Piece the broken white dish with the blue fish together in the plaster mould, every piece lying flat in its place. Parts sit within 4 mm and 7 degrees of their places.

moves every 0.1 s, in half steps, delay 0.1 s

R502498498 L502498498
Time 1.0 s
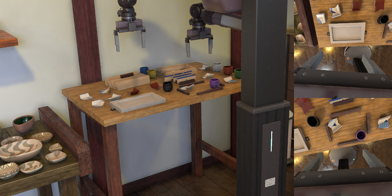C519 R556621749500600500593500537110e623585690 L474600707500600500593500537110e459487649

B502500498
B508500493
B517500487
B525500481
B532500476
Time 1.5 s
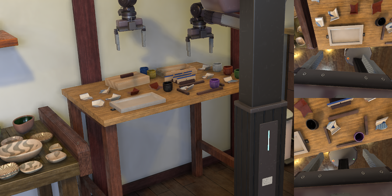C519 R557621754500600501594500534110e622585693 L475600714500600500594500534110e458487655

B538500471
B542500467
B545500464
B547500463
B547500463
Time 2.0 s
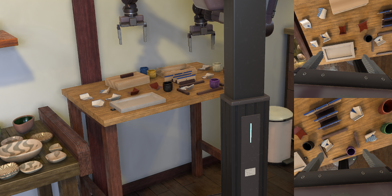C519 R563621779500600500597500522110e620585709 L476600750500600500597500522110e453487690

B546499464
B544499465
B540500468
R504498496 B534500472
B528500478
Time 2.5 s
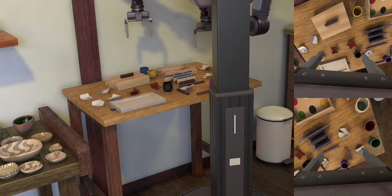C519 R574622805500600500600500509110e621585727 L484600788500600500600500509110e453487732

L502496492 B521500484
B514501489
hold
hold
hold
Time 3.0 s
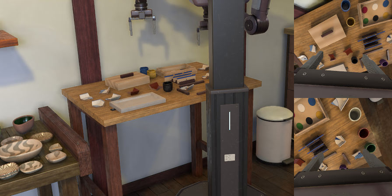C519 R578621813500600500600500505110e622585734 L487600800500600500600500504110e454487749

hold
hold
hold
R502504500 L502502500
R502512496e498514502 L502512496e500514502
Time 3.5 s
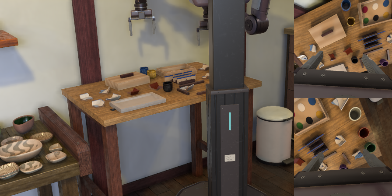C519 R578621812500600500600500505110e622585734 L487600800500600500600500505110e454487749

R502528494e498532504 L502528494e502532502
R502542496e498542504 L502540494e502542504
R502550498e498542504 L502548498e504546508
R502550500e498540504 L502550500e503546510
R502544500e498540504 L502544500e502542506
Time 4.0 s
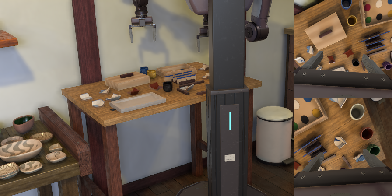C519 R578632812500600500600500505110e622593734 L487611799500600500600500505110e454495749

R502536498e498540504 L502536498e502540502
R502538496e498540504 L502536496e502540502
R502534496e498540504 L502534496e502538502
R502522498e496536506 L502522498e500534498
L502506498
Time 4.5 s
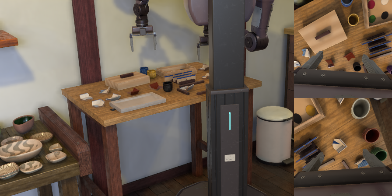C519 R578643812500600500600500505110e622605734 L487622799500600500600500505110e454507749

R502500498
hold
hold
hold
R512498499502506500500 L495502490498504500460
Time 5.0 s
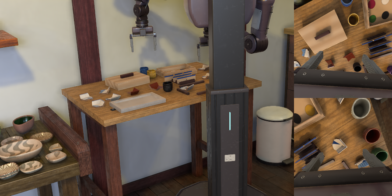C519 R578643812500600500600500505110e622607734 L487622799500600500600500505110e454509749

R528496500504512500500 L485506479498510498460
R550496499506520500500 L472512462496516496460
R572494498508530502500 L461516448494522496500
R588492499510534503500 L450520435494526496500
R596492500512534503500 L444524429494526496460
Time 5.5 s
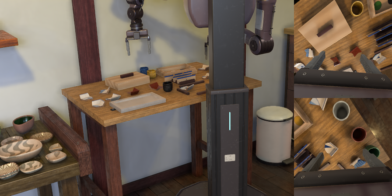C519 R591642812500600505599501485110e627608730 L479626790503600496599496490092e450512741

R600492500512534505500 L442526428494526496460
R600492500510534505500 L442524428492526496460e482534435
R594492500508532504500 L448524431492526494460e495502458
R590492501508532504500 L450522433494524494464e505466480
R584494503510532505500 L448522431494524494500e510456497
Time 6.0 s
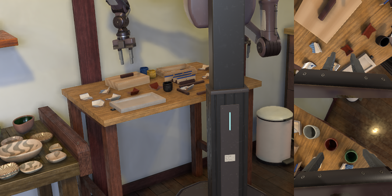C519 R618640812499599515589508455110e633609718 L464633772508599489593489466034e444519723

R578494501510532505500 L446524427494526494500
R558494497510532507500 L444526425494526494500
R534494498510532507500 L442526426494526492500
R516498499508524504500 L442526426494526492500
R508500498504512502500 L442524426496526492500
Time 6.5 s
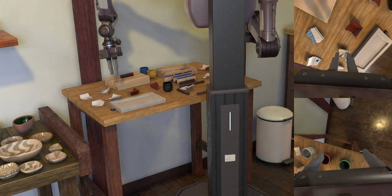C519 R633639812499597524571518432110e629608712 L447641752511598481581480445020e446511723

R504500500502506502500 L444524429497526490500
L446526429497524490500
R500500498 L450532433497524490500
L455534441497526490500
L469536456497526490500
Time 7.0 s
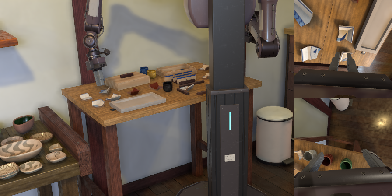C519 R633639812499597526568520429110e629608711 L432649734516595474563470428020e445514723

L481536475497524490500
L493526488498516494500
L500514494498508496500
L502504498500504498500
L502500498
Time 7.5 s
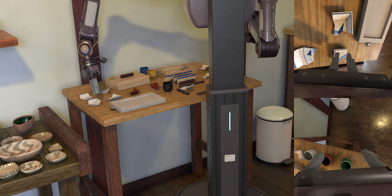C519 R633639812499597526568520429110e629608711 L427657729519593469548464420020e443526722

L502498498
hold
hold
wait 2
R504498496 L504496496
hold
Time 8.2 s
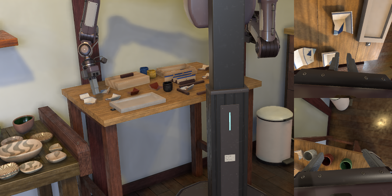C519 R633639812499597526568520429110e629608711 L427657729519593469548464420020e443526722

hold
hold
L502492500
R502500498 L500486502
L498478506
L493472510502500502500
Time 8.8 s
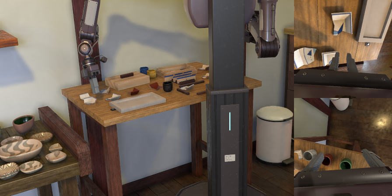C519 R634639812499597526568520429110e629608711 L427655729519593470548464420020e443524722

L485472515506498504500e505474514
L479476519508498504500
L475486523508498504500
L470496524508498504500
L473506520508498504500
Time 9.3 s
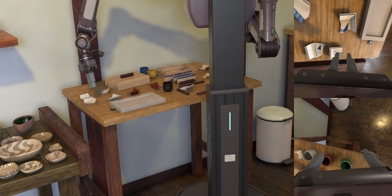C519 R634639812499597526568520429110e629608711 L422649734516595474550470419020e444518725

L479514517508496506500
L485522511508496506500
L494524506508498504500
L498518502
L502510498502500502500
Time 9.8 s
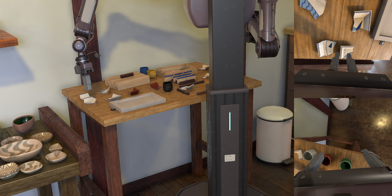C519 R634639812499597526568520429110e629608711 L417654739512598482553478418020e443524722

hold
hold
L502498498
hold
L500500496
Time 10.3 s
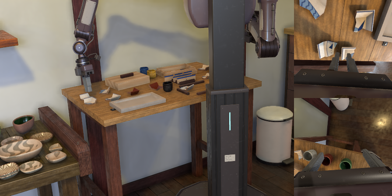C519 R634639812499597526568520429110e629608711 L417656739512598482553479418020e443525722

L496514492502498500500
L493530486
L493534482500498500500
L497528484
L501518490
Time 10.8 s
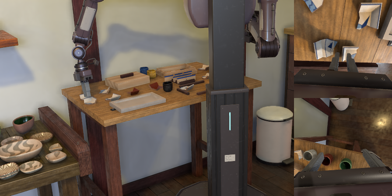C519 R634639812499597526568520429110e629608711 L415663736512598483555479419020e442532718

L502508496
L504502496
hold
L504496496500500500480
hold
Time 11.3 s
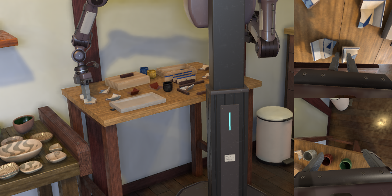C519 R634639812499597526568520429110e629608711 L415665736512598483555479419020e442537716

hold
L502498498
hold
hold
hold
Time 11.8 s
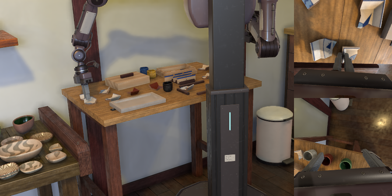C519 R634639812499597526568520429110e629608711 L415665736512598483554479419007e442537716

hold
L502484498
L502466498
L506442498502496500500
L510424495500488498500
L517422487498478496500
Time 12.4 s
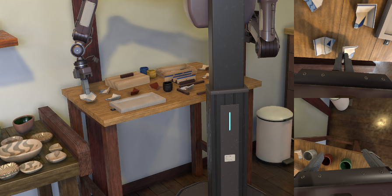C519 R634639812499597526568520429110e629608711 L415656736513598483557479420005e443526722

L527436480498470492500
L533462476498464492500
L538484474498464492500
L540496472498464492500
L540498474498464492500
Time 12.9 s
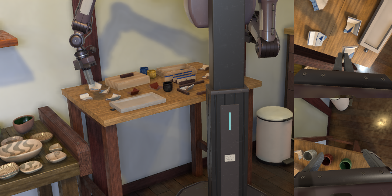C519 R634639812499597526568520429110e629608711 L423644730523596487577474441005e446511721

L540498474498464492500
L540498474498464492500
L540498474501464490500
L540498472501464490500
L540500472498464492500
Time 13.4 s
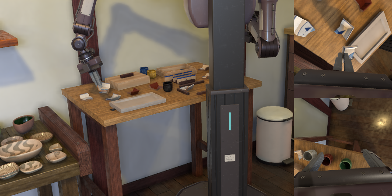C519 R634639812499597526568520429110e629608711 L434645723535594497590466472005e446509716

L540500474498464492500
L540498474498464492500
L540498474498464492500
L540500474498464492500
L538504474498464492500
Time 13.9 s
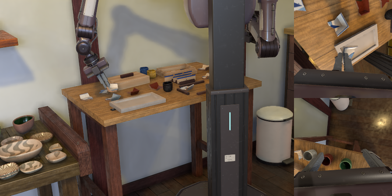C519 R634639812499597526568520429110e629608711 L444645716541591509591459505005e447508710

L535514476498464492500
L531528480498466492500
L521540487498468494500
L510544493498470494500
L506534496500478496500
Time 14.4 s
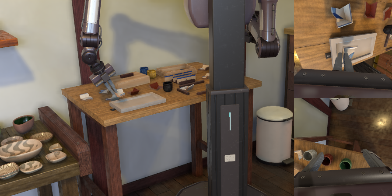C519 R634639812499597526568520429110e629608711 L452652711543588521581452535005e445514706

L504520498500488498500
L502508498
hold
L502500498
hold
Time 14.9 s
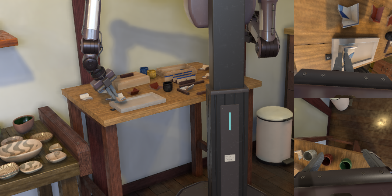C519 R634639812499597526568520429110e629608711 L452656711542587524577451541005e444521706

hold
L500508500500498500500
L500518500
L502520500
L502516498
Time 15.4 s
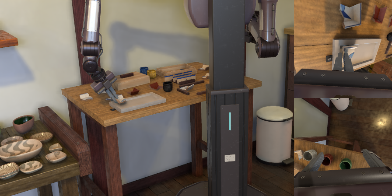C519 R634639812499597526568520429110e629608711 L452659711542587525576451542005e443523707

L502510498
L502506498
hold
L502502498500500500510
L502502498500500500506
hold
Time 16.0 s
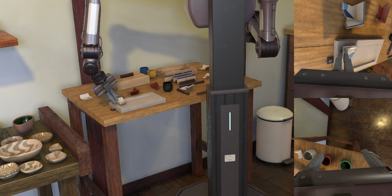C519 R634639812499597526568520429110e629608711 L452662711543587525576451542005e443527708

hold
hold
L500502498
hold
hold
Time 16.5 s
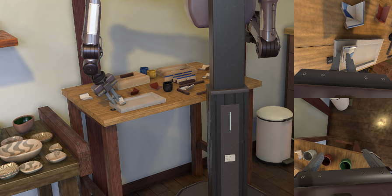C519 R634639812499597526568520429110e629608711 L452662711543587525576451542014e443527708

hold
hold
L500492498
L496480496502500500509
L494464494502504500500
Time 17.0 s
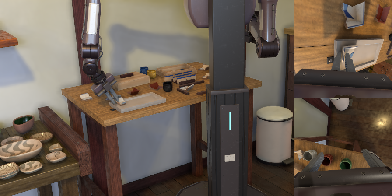C519 R634639812499597526568520429110e629608711 L452661711543587525576451542011e443526708

L498454494500508500500
L518454507500512500500
L539460520500518500500
L562476534500522500500
L577490545500522500500
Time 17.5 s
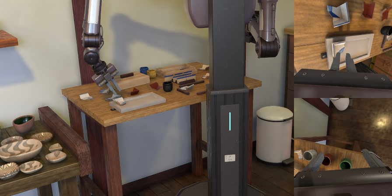C519 R634639812499597526568520429110e629608711 L456650714545587520581451533020e445514706

L583496549500522500500
L585498547500522500500
L585500547500522500500
L587498549500522500500
L585498549500520500500
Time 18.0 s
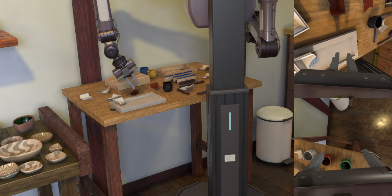C519 R634639812499597526568520429110e629608711 L480650727548587510586451515020e446512708

L585498549500522500500
L585498549500522500500
L585498549500522500500
L585498549500522500500
L587498549500520500500
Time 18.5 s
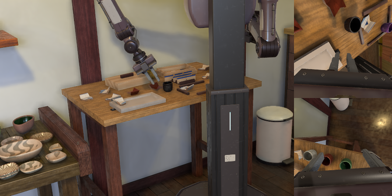C519 R634639812499597526568520429110e629608711 L504649741549587499587451496020e443523711

L587500549500520500500
L585500547498522500500
L585498549500522500500
L585498549500522500500
L585498549500522500500
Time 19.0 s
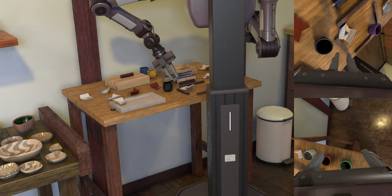C519 R634639812499597526568520429110e629608711 L527650755548587489584451478020e444548721

L585498549500522500500
L587498547500522500500e557578588
L587500547500522500500
L585500549500522502500
L585498547500522500500
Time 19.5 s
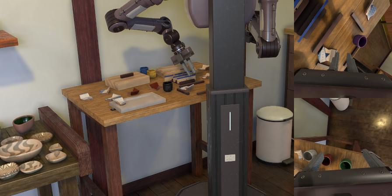C519 R634639812499597526568520429110e629608711 L551650769545587478578450461020e458572742

L587498547500522500500
L587498547500520500500e589504593
L585498547500520500500e588478597
L583498549500522500500e597474588
L583498549500522500500e606478572
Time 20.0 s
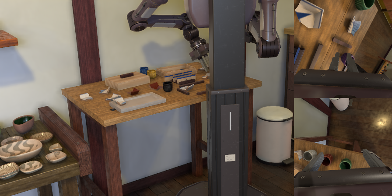C519 R634639812499597526568520429110e629608710 L575650782539587469568450446020e482576767

L583500545502522500500e610464567
L576508541502522500500e611454557
L562518538500520500500e610462539
L543526525500518500500e593480518
L521528513502518500500
